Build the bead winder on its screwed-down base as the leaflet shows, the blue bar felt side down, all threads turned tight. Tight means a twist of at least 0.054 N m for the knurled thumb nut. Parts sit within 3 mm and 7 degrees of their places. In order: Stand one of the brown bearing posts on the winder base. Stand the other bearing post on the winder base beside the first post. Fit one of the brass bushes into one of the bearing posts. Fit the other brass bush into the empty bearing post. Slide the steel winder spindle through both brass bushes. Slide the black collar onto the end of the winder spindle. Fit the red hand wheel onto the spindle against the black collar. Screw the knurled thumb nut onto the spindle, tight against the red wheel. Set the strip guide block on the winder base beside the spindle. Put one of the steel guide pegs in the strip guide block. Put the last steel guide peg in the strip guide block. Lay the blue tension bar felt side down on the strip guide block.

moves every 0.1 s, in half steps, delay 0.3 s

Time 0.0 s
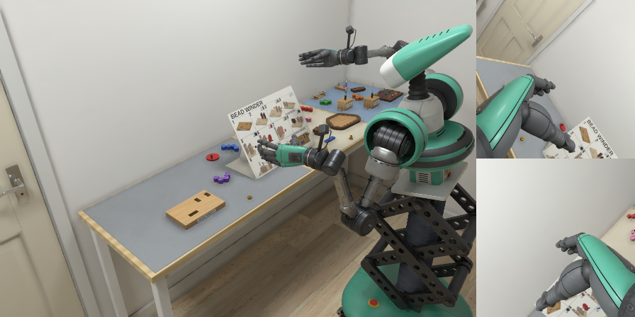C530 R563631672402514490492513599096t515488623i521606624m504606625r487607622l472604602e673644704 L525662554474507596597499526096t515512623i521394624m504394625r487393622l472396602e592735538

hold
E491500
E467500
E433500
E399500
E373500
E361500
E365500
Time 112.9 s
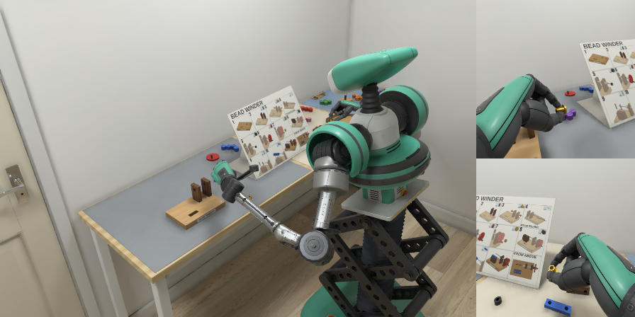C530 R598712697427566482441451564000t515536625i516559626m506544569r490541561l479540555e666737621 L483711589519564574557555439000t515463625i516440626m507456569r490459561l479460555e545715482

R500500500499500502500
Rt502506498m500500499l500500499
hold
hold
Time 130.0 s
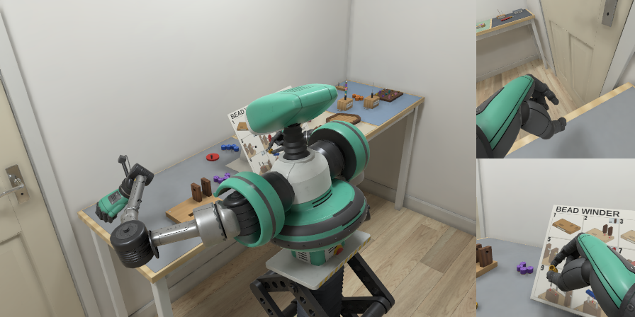C530 R525711628425564484441447561000t515536624i516559626m507544568r490541561l478540555e593738553 L377719543473589536581501559015t515475624i515432625m506457574r490460566l478461560e423679457

B449472500
B448472501
B451473501
B456476500
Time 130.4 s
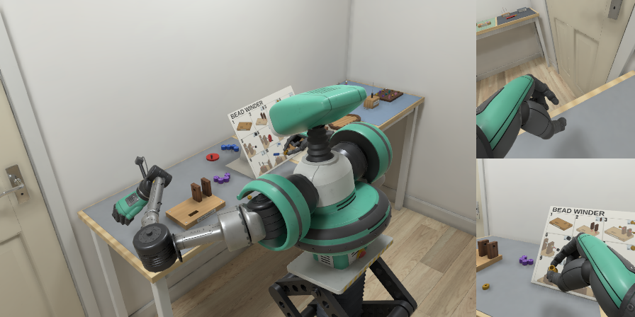C530 R543711622425564484442446561000t515536624i516559626m507544568r490541561l478540555e610738547 L395718538472589536580501559015t515475624i515432625m506457574r490460566l478461560e440679451

B464480500
B473486500
B485492500
hold
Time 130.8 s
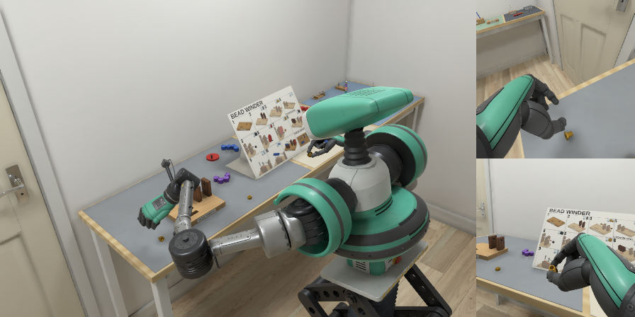C530 R565711615425564484442446561000t515536624i516559626m507544568r490541561l478540555e632738540 L417717530472589537580501559015t515475624i515432625m506457574r490460566l478461560e463679444

hold
hold
hold
hold
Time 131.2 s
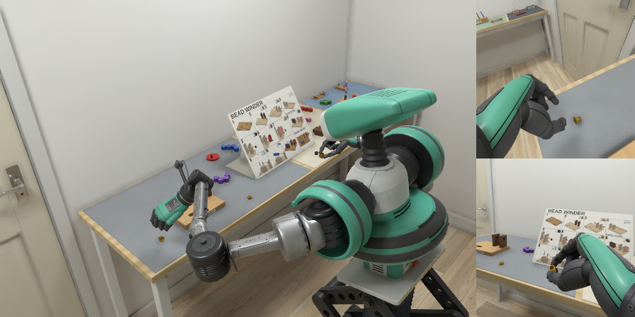C530 R573711612425564484442446561000t515536624i516559626m507544568r490541561l478540555e640738537 L425717527472589537580501559015t515475624i515432625m506457574r490460566l478461560e471679441

hold
hold
hold
L499530502
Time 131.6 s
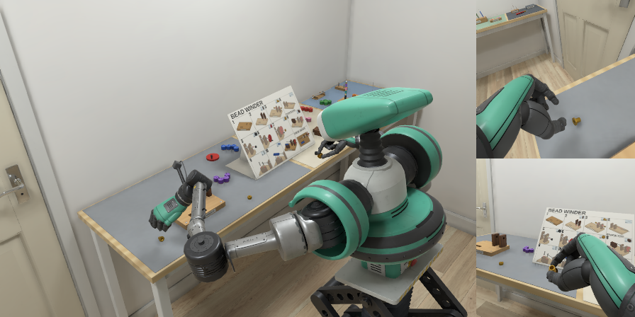C530 R572711613425564484442446561000t515536624i516559626m507544568r490541561l478540555e640738537 L425718528472589536580501559015t515475624i515432625m506457574r490460566l478461560e470679441

L499556502
L499570502
L499558502
L500536500
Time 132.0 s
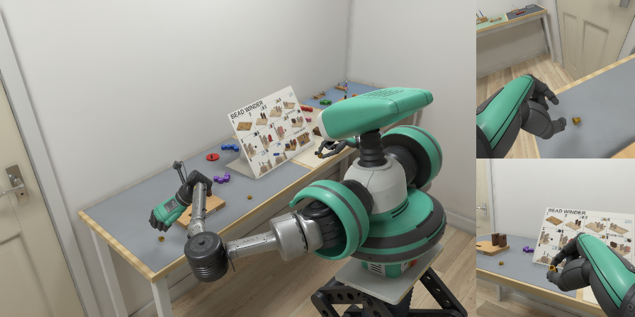C530 R572711613425564484442446561000t515536624i516559626m507544568r490541561l478540555e640738537 L424720528472589536580501559015t515475624i515432625m506457574r490460566l478461560e471680441

hold
hold
L502498501
hold
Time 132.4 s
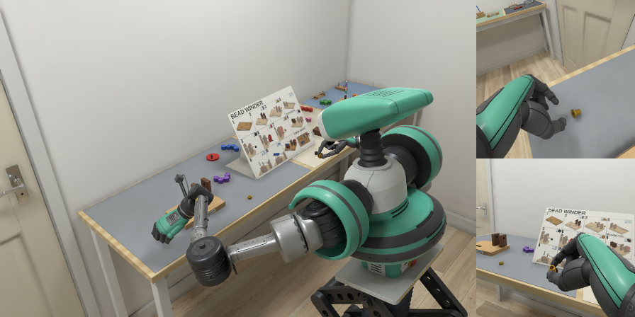C530 R572711613425564484441446561000t515536624i516559626m507544568r490541561l478540555e640738537 L424732528472589536580501560015t515475624i515432625m506457574r490460566l478461560e471684442

hold
hold
hold
L499498502
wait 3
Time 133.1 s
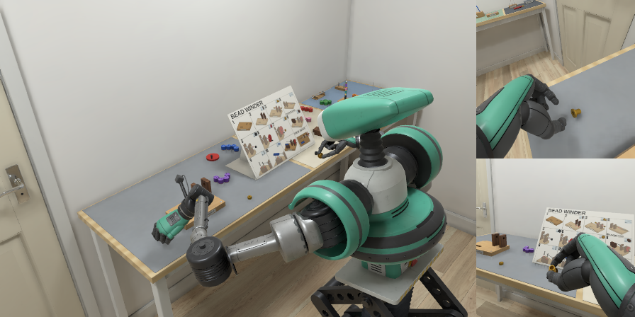C530 R573711613425564484442446561000t515536624i516559626m507544568r490541561l478540555e640738537 L424732528472589536580501560015t515475624i515432625m506457574r490460566l478461560e471684442

L496508511498492499500
L490518524498484499500
L487526532498482499500
L486528529498484499500
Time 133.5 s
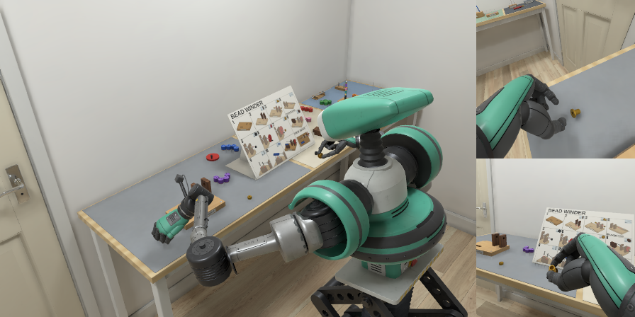C530 R572711613425564484442446561000t515536624i516559626m507544568r490541561l478540555e640738537 L424732528472589536580501560015t515475624i515432625m506457574r490460566l478461560e471684442

L489528520500490500500e502508539
L493524508
L496514501
hold
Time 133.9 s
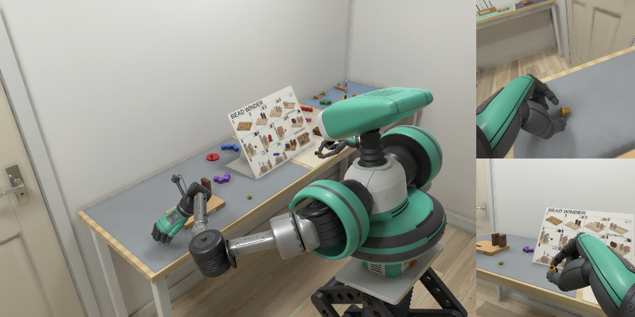C530 R572711613425564484442446561000t515536624i516559626m507544568r490541561l478540555e640738537 L421737534469590531572501569015t515475624i515432625m506457574r490460566l478461560e472688453

hold
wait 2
L499498502499498502500t500499500i499501500
Lt500496500i500503500
Li500504500
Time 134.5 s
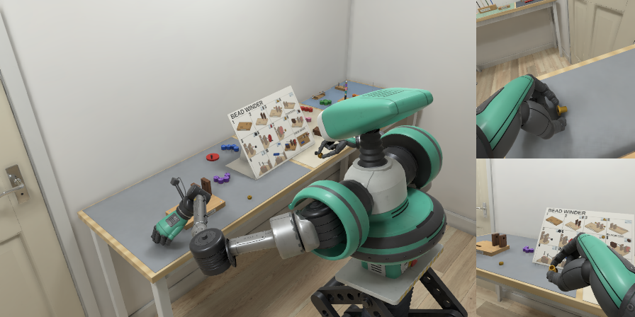C530 R573711613425564484442446561000t515536624i516559626m507544568r490541561l478540555e640738537 L421740535469590532572501569015t515475624i515432625m506457574r490460566l478461560e472688455

Li500504500
Lt500497500i500504500
Li500504500
Lt500497500i500504500
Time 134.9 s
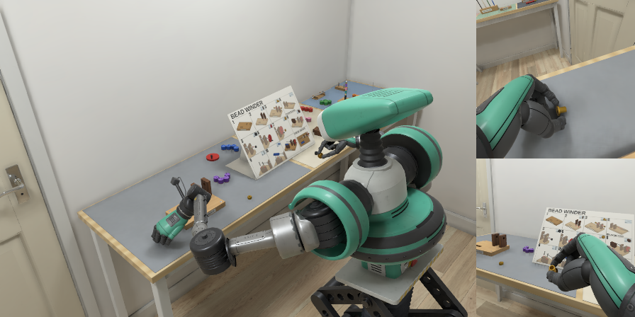C530 R573711613425564484442446561000t515536624i516559626m507544568r490541561l478540555e640738537 L420740535468589531571501570011t515472624i515434625m506457574r490460566l478461560e472688456

Lt500501500i500501500
Lt500497499i500504499m500500499r500500499l501500499
Lm500500497r500500497l501500498
Lt500495499l501500497
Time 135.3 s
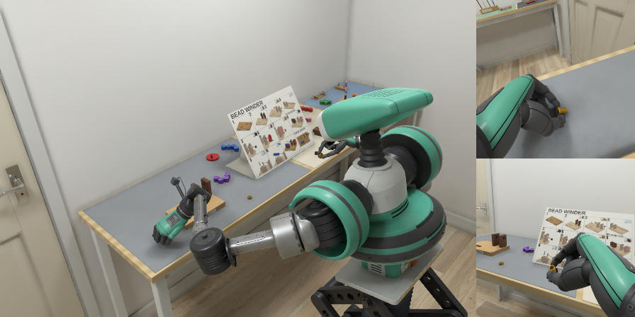C530 R573711613425564484442446561000t515536624i516559626m507544568r490541561l478540555e640738537 L420740535468589531571501570007t515470624i515438626m506457574r490460566l478461560e472688456

L502500501m500500497r500500497
Lm500500497r500499498l500499498
Lr500499498
Lt500497500m500500498l500499499
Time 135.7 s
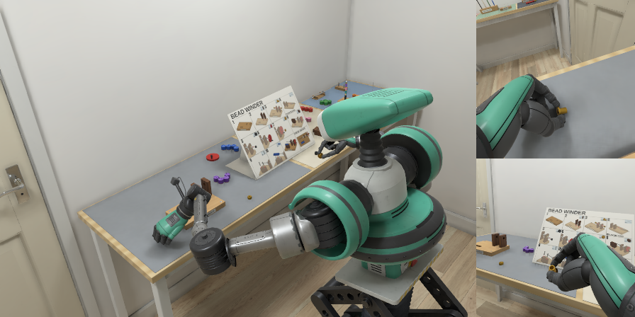C530 R572711613425564484442446561000t515536624i516559626m507544568r490541561l478540555e640738537 L420740535468589531571501570007t515469624i515438625m506457572r490460563l479461557e472688456

hold
hold
L501500498
L499502497
